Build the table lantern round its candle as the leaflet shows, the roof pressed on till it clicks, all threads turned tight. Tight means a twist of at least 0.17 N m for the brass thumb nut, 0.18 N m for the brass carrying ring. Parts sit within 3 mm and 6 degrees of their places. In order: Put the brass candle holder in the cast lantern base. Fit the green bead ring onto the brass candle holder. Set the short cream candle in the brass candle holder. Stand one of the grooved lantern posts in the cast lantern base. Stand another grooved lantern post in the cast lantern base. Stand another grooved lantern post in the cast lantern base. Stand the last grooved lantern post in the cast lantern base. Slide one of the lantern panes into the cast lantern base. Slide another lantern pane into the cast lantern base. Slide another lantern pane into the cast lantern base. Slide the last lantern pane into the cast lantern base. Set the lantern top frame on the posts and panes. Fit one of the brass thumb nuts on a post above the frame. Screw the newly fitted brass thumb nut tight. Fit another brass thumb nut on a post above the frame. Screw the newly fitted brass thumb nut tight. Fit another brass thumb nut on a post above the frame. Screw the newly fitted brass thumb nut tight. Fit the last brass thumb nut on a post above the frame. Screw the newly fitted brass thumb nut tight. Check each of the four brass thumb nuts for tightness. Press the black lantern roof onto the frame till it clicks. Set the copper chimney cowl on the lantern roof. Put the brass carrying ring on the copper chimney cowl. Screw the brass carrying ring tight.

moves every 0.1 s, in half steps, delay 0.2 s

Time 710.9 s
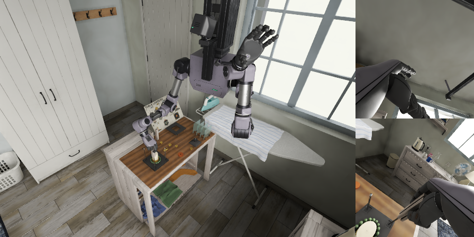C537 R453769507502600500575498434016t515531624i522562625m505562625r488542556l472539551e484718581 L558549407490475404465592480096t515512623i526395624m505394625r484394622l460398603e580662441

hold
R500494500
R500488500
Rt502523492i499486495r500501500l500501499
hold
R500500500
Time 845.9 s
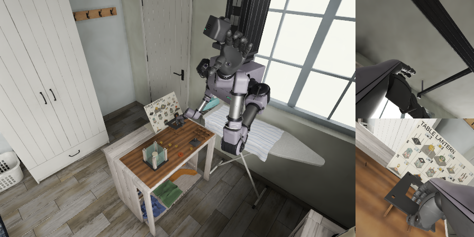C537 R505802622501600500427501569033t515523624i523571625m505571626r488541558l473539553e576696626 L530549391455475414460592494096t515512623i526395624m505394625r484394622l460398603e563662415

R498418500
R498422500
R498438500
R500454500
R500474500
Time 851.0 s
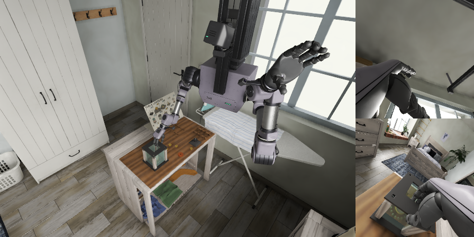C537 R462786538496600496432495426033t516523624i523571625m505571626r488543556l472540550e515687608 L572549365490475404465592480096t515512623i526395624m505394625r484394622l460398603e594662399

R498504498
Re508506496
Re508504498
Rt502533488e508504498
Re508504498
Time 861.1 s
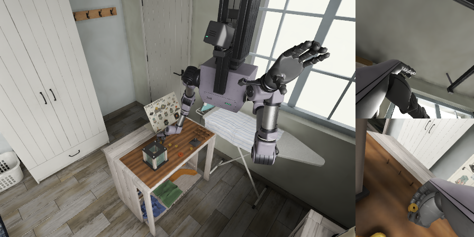C537 R460823581500600500416500555017t515531624i522563625m505562625r489540564l473537557e521708585 L572549365490475404465592480096t515512623i526395624m505394625r484394622l460398603e594662399

R498440502r500500497l500500498
R498412500
R500390494500498500500t503517495i499491497r500501497l500501498
R500380482500492500500t503520494i499490497r500501497l500501498
R495386456500480500500l500501498
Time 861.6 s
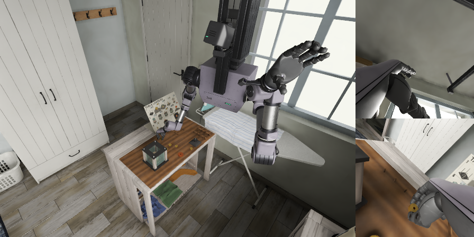C537 R460809581500600500416500555016t514531624i522562625m505562625r489540559l473538554e524701595 L572549365490475404465592480096t515512623i526395624m505394625r484394622l460398603e594662399

R491406426500466500500t502520493r500501498l500501498
R488432396500452500500i499489496
R488456384500440500500
R488476390498428500500
R490484406498418500500t502518494i499491497m500491496r500501500l500501499
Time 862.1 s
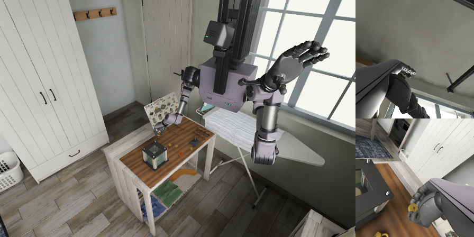C537 R458784564500600501404500529016t515531624i522562625m505562625r488542556l472539551e522687608 L572549365490475404465591480096t515512623i526395624m505394625r484394622l460398603e594662399

R491488426498416500500t502520493i499490497m500490496
R493490436498416500500
R493490444498414500500
R493492450498416500500
R493492456498420500500
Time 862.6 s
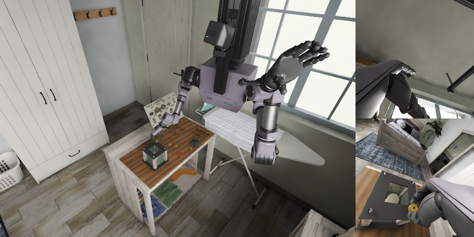C537 R456780542500600501410500457016t514531624i522562625m505562625r488543556l472540550e517687608 L572549365490475404465591480096t515512623i526395624m505394625r484394622l460398603e594662399

R493492462500428500500
R495494466500430500500
R495496468500428500500
R495496468500428498500
R495494470500428498500
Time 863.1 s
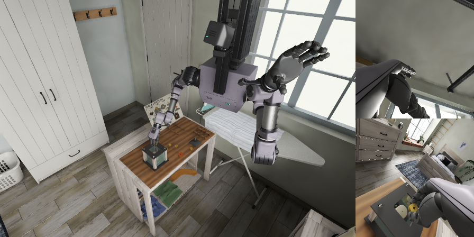C537 R455779531499600500458500409016t514531624i522562625m505562625r488543556l472540550e502683608 L572549365490475404465591480096t515512623i526395624m505394625r484394622l460398603e594662399

R495494470500426498500
R495494470502422500500
R497492466502418498500
R497492464500412498500
R495492464500412498500
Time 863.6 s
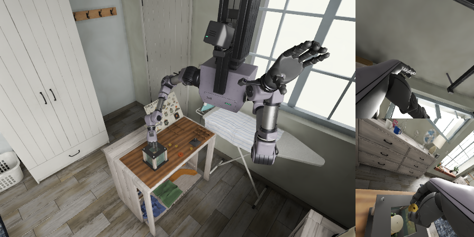C537 R454778523499600500524501403016t514531624i522562625m505562625r488543556l472540550e481679602 L572549365490475404465591480096t515512623i526395624m505394625r484394622l460398603e594662399

R495494466502414498500
R495496466502414498500
R495496468502414498500
R495496468502414500500
R493508470504420502500
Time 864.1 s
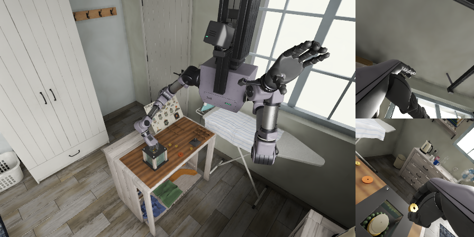C537 R453776514500600498586499449016t514531624i522562625m505562625r488543556l472540550e477695584 L572549365490475404465591480096t515512623i526395624m505394625r484394622l460398603e594662399

R495524472504428502500t504519493
R500532480504450500500
R500532490504476500500
R500522500
R500510502
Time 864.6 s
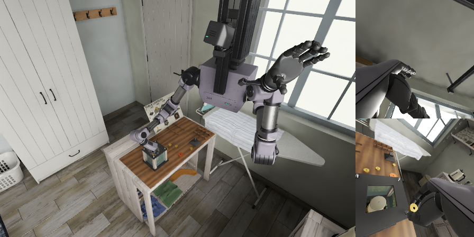C537 R452780507500600498600500506016t516531624i522562625m505562625r488543556l472540550e484711557 L572549365490475404465591480096t515512623i526395624m505394625r484394622l460398603e594662399

Rt501517495i499490497
R500500502502500500500t501513497i499493498m500493497
hold
hold
R500504500t501514496
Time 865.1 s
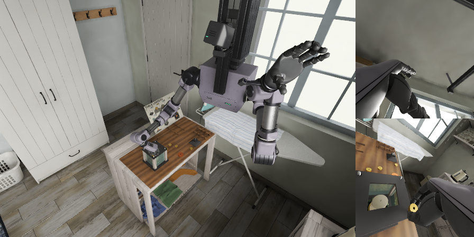C537 R453782507500600500600500507017t515530624i522562625m505562625r488543556l472540550e485712553 L572549365490475404465592480096t515512623i526395624m505394625r484394622l460398603e594662399

R500510500
R500512498
R500512498
R500512500
R500510500
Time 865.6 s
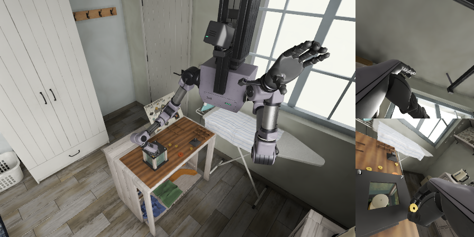C537 R452784507500600500600500507017t515530624i522562625m505562625r488543556l472540550e485713552 L572549365490475404465592480096t515512623i526395624m505394625r484394622l460398603e594662399

hold
R500502500
Rt502516495i499492497m500492497
Rt502518494i499491497
Rt502520493i499490496m500490496
hold
R500502500500504500500
R500502500500528500500i499490497
R500502500500556502500
R500502500500584502500
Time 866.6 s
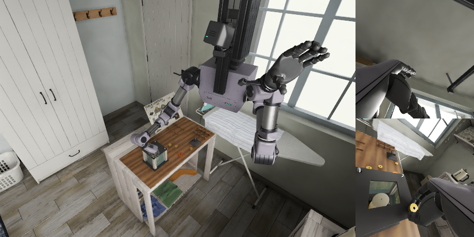C537 R452786507500600500600500506016t515531624i522562625m505562625r488543556l472540550e485713551 L572549365490475404465592480096t515512623i526395624m505394625r484394622l460398603e594662399

R502502500500602500500
R502502500498604500500
R500502500498590500500
R500500500498556500500
R500500500498522500500
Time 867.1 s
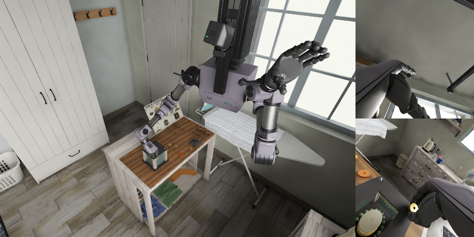C537 R453786507500600501578501438016t515531624i522562625m505562625r488543556l472540550e484706571 L572549365490475404465592480096t515512623i526395624m505394625r484394622l460398603e594662399

hold
Rt503517494i499491497m500491496
Rt503519494i499490497m500490496
hold
Rt502513496i500494498m500493497
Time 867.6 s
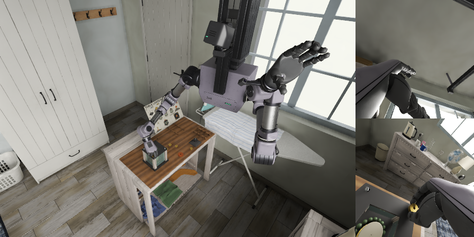C537 R453786507500600500560500420016t514531624i522562625m505562625r488543556l472540550e485703578 L572549365490475404465592480096t515512623i526395624m505394625r484394622l460398603e594662399

Rt500504499i500498499m500498499
Rt500499500i500501500m500501500
hold
Ri500501500m500501500
Rt500499500i500501500m500501500
Rt500497500i500503500m500503500
Rt500493500i501508500m500508500r500499503l500499503
Rt501492500i501509500m500509500r500499505l501498505
Rm500506500r500499505l501497506
Rr500499505l500499505
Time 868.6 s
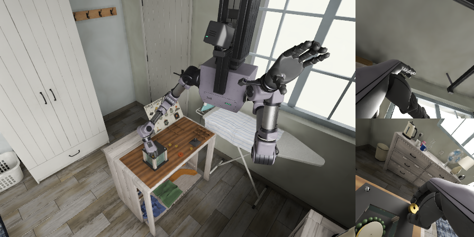C537 R453786507500600500560500420026t514526624i522567625m505567625r488543557l472540551e485703578 L572549365490475404465592480096t515512623i526395624m505394625r484394622l460398603e594662399

Rr500499504l500500504
Rr500498504
R500500498l500500502
R502500496
R502498494r500500501
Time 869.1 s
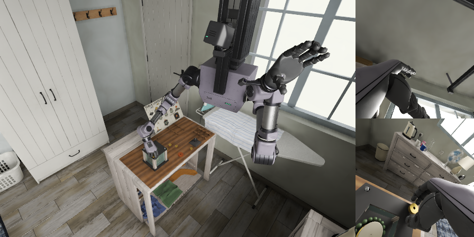C537 R453786507500600500560500420038t515520624i523573625m505573625r489541564l473538559e485703578 L572549365490475404465591480096t515512623i526395624m505394625r484394622l460398603e594662399

R502496494
R502496494
R504496496
R506498494
R508500494
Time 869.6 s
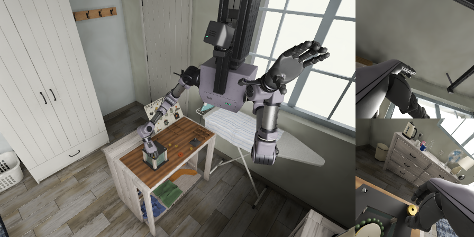C537 R453786506500600500560500420038t515520624i523573625m505573625r489540566l473538560e485704578 L572549365490475404465591480096t515512623i526395624m505394625r484394622l460398603e594662399

R516500496
R524500500t500502500
R528500495
R524500488t500505500
R518500478t501507500
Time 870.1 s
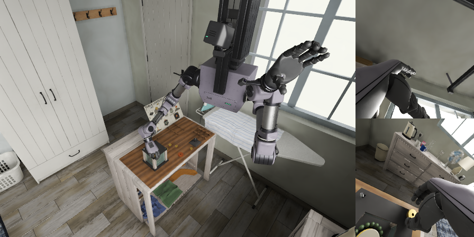C537 R456785505500600500560501420042t515517624i523573625m505573625r489540566l473538560e488705578 L572549365490475404465591480096t515512623i526395624m505394625r484394622l460398603e594662399

R511500472
R499500468t499510499
R487500470t497508499
R476500480t495505499
R472500491t495500500
